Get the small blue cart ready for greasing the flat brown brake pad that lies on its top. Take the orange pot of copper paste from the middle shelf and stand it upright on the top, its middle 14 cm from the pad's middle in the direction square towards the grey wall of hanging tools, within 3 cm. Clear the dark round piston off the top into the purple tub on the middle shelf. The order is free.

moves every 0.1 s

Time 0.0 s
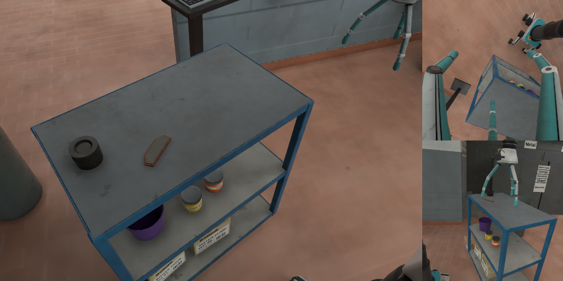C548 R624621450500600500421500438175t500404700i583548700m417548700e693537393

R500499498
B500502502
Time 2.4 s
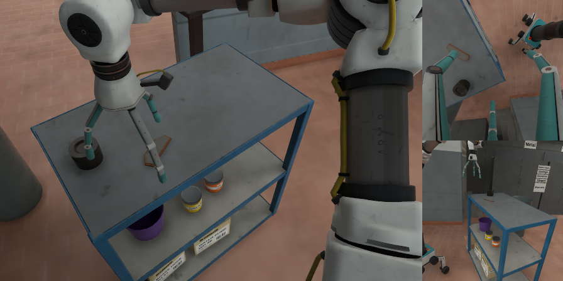C548 R460621352500600500466500406175t500404700i583548700m417548700e550538342

B501510507
hold
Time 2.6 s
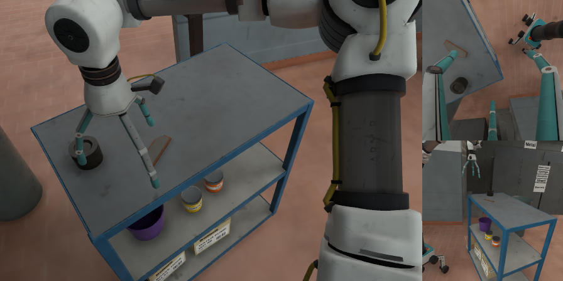C548 R458621350501600500466500406175t500404700i583548700m417548700e547538340

hold
hold
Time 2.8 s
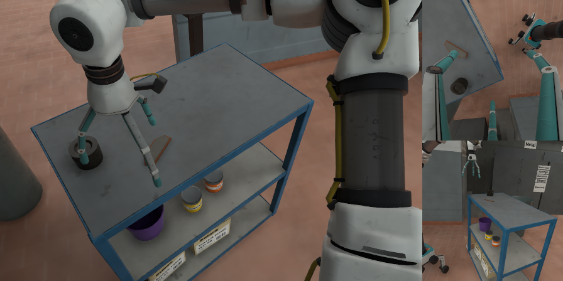C548 R459622351500600500466500406175t500404700i583548700m417548700e547538340

hold
hold
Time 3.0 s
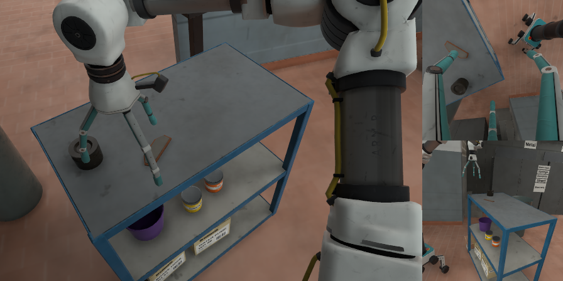C548 R459622352500600499466499406175t500404700i583548700m417548700e547538340

hold
hold
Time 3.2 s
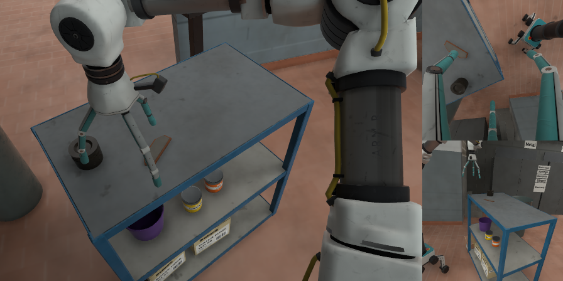C548 R459622351500600500466500406175t500404700i583548700m417548700e547537340

hold
hold
hold
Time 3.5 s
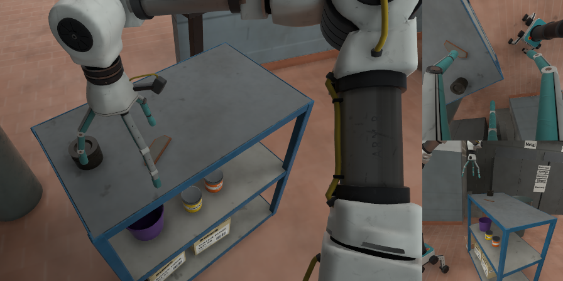C548 R458622351500600500466500406175t500404700i583548700m417548700e547537339

R501499498
R501502498e500503500
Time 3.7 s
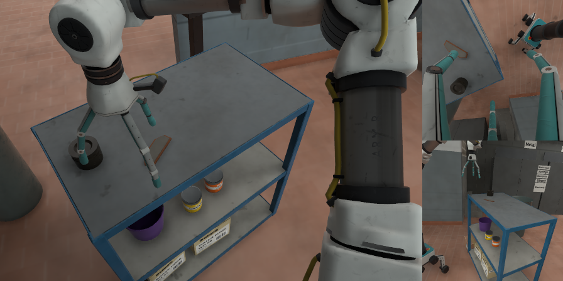C548 R459622351500600500466500406175t500404700i583548700m417548700e547537340

R501508498e499506497
R501515498e499511496
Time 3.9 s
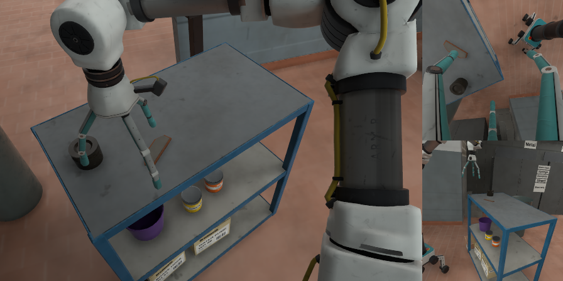C548 R458623351500600500466500406175t500404700i583548700m417548700e546537339

R501522498e498517496
R501529499e498521497
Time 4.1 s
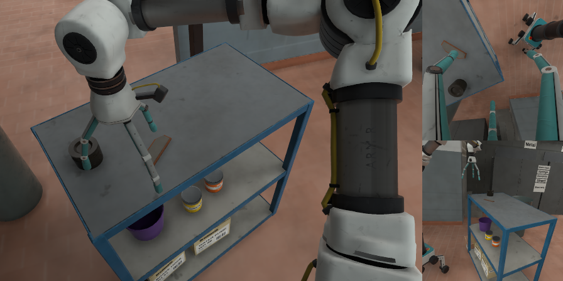C548 R459628351500600500466500406175t500404700i583548700m417548700e546540338

R500530499e498523498
R500528499e498524498
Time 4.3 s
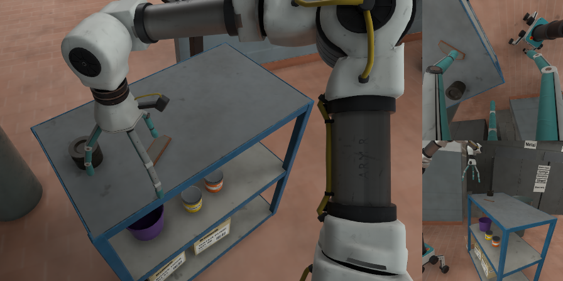C548 R459632351500600500466500406175t500404700i583548700m417548700e546543337

R500527498e498525499
R501525498e499525499
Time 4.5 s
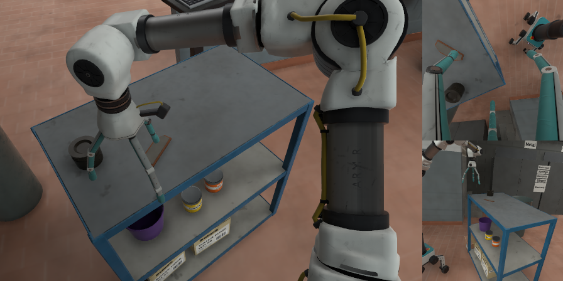C548 R458638351500600500466500406175t500404700i583548700m417548700e545547336

R501525498e499525499
R501525498e499525499
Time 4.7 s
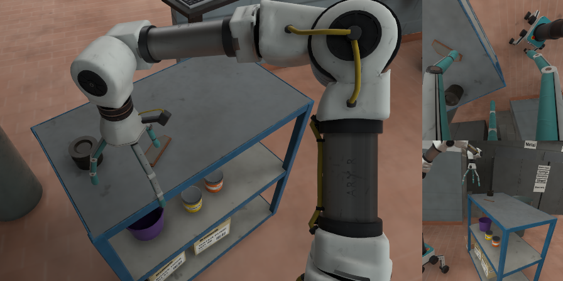C548 R458643351500600500466500406175t500404700i583548700m417548700e545550336

R501525498e499526500
R501526499e498526501
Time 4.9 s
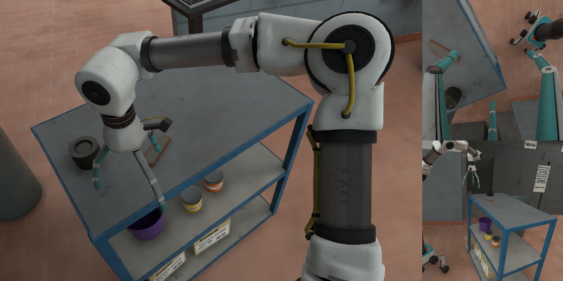C548 R458646351500600500466500406175t500404700i583548700m417548700e545554335

R500525499e498525501
R500523499e498524500
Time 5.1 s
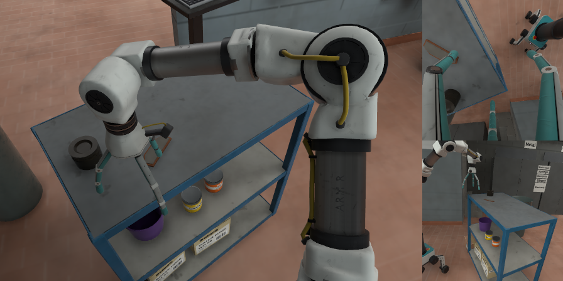C548 R458652351500600500466500406175t500404700i583548700m417548700e545558335

R500523498e498524500
R501523498e499524499
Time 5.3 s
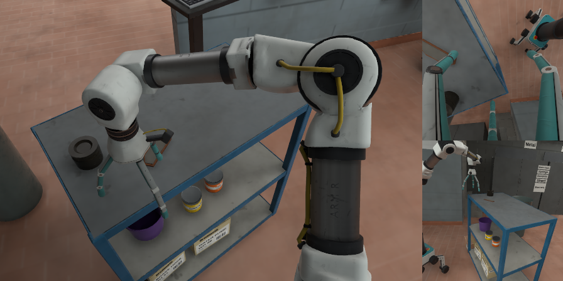C548 R458655351500600500466500406175t500404700i583548700m417548700e544562335

R501521498e499524499
R501516498e500522498
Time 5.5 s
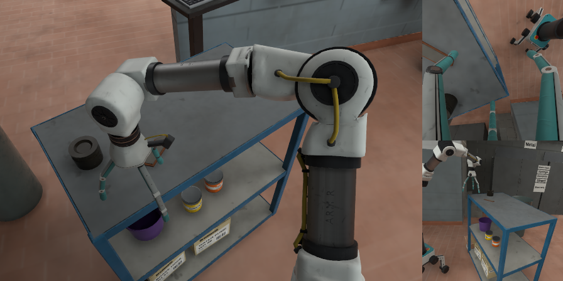C548 R458659351500600500466500406175t500404700i583548700m417548700e544565334

R502509498e500515498
Re500507499
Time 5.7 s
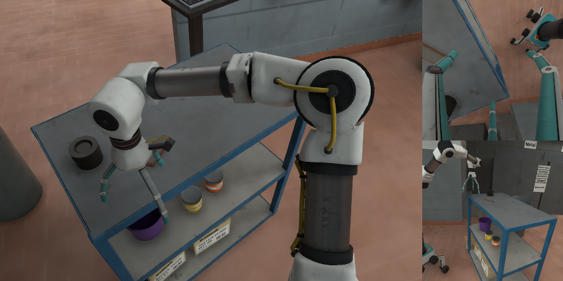C548 R458662351500600500466500406175t500404700i583548700m417548700e544568333

hold
hold
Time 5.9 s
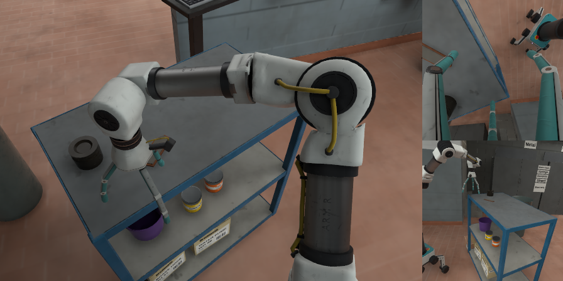C548 R459661351500600500466500406175t500404700i583548700m417548700e545568333

hold
R498499500
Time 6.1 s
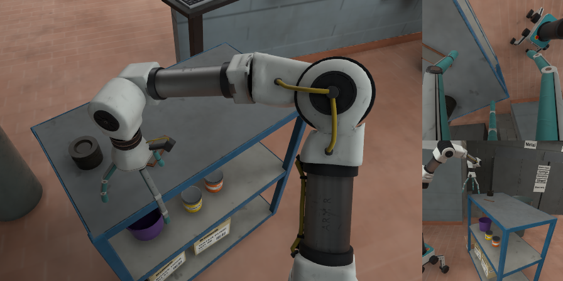C548 R459662351500600500466500406175t500404700i583548700m417548700e544568333

R486497507500502501500t500506500i495497500m505497500e490511511
R472495515500505502500t500512500i490494500m510494500e478515514
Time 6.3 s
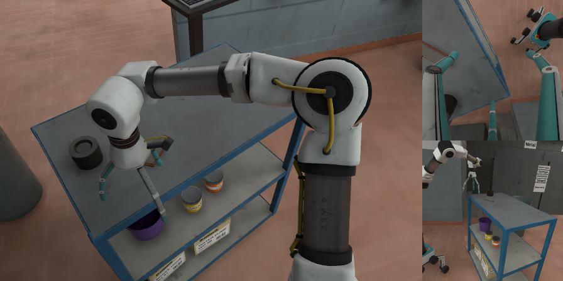C548 R456661352500600500465500406170t500409700i579546700m421546700e543569333

R458494526500507503500t500511500i490494500m510494500e465515514
R450493533500508505500t500511500i491495500m509495500
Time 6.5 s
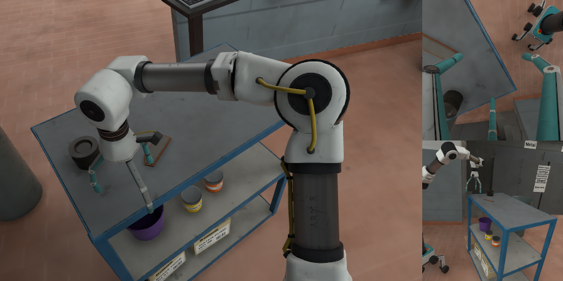C548 R448660357498600499461499408153t500417700i572541700m428541700e538571336

R447492537500508507500t500511500i490495500m510495500
R448492539500507509500t500511500i491495500m509495500
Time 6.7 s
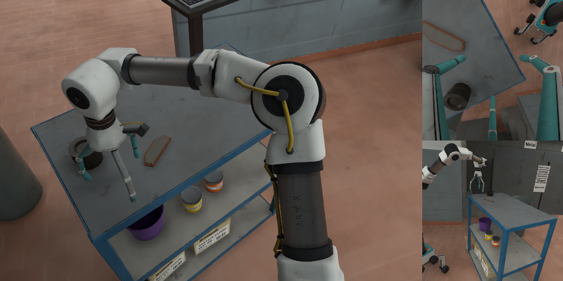C548 R439659364494600499457497410138t500425700i565538700m435538700e530573337

R449493541500506511500t500511500i491495500m509495500
R451495543500505513500t500510500i491494500m509494500
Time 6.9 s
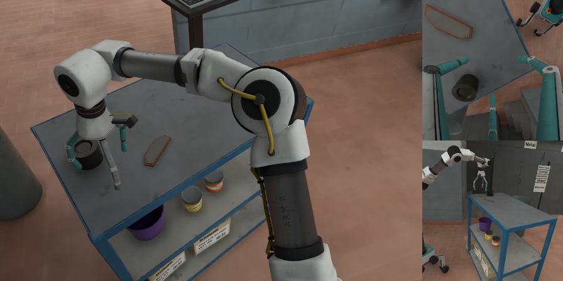C548 R430658371489599499454494411124t500432700i560535700m440535700e523575338

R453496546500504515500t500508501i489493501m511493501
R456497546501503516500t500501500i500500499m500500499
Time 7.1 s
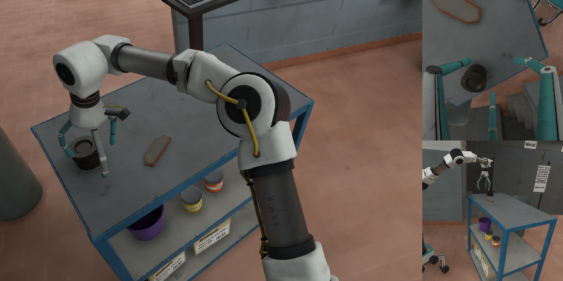C548 R421657379480598499453489412111t500437700i553530700m447530700e518579340

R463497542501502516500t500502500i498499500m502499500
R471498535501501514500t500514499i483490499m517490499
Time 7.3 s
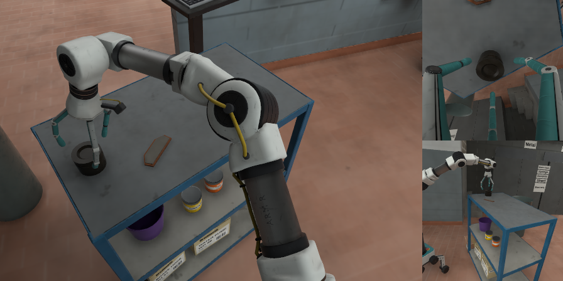C548 R414657386472596499453485413110t500438700i553531700m447531700e514584342

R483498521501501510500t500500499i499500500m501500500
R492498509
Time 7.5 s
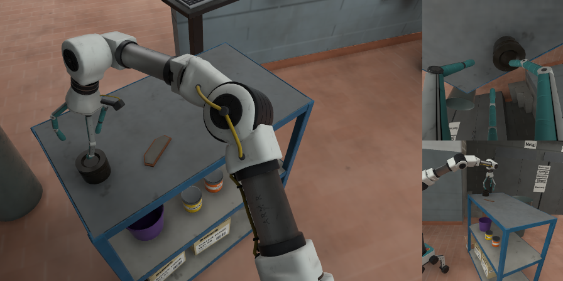C548 R410657390467594499454483413101t500441699i548528700m452528700e513587344

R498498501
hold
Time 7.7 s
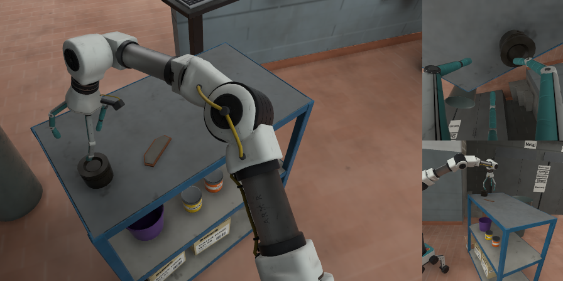C548 R410657391466594500454483413112t500437699i554531700m446531700e513588344

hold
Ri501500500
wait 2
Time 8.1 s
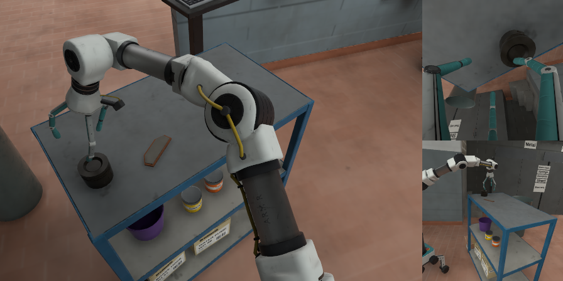C548 R410657391466594500454483413113t500437699i554531700m446531700e513587344

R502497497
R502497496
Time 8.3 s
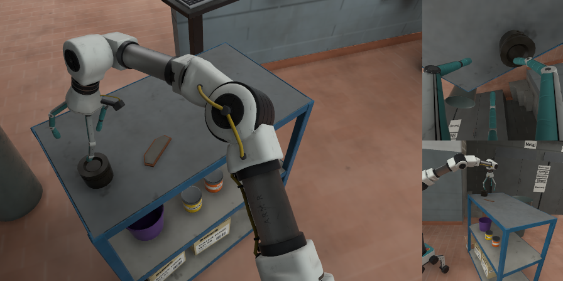C548 R410657391466594500454483413113t500437699i554531700m446531700e513587344

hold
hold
